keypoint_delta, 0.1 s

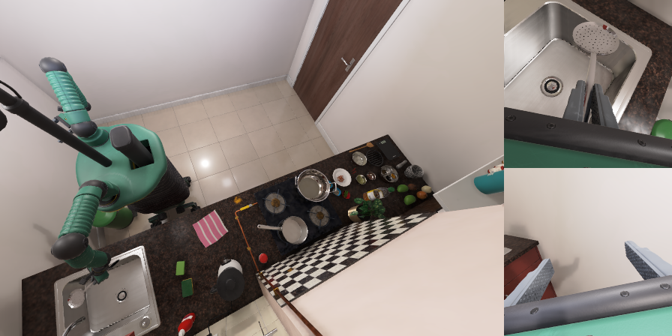R -1162 1132 634, -59 23 -77, -81 -11 58, 110. L -760 1294 -213, -47 75 -47, -72 -1 70, 12. Base. Camera 2321, 11 92 38, 99 -12 0

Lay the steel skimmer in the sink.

R500500500 L501545483519502482503501502 B500500500
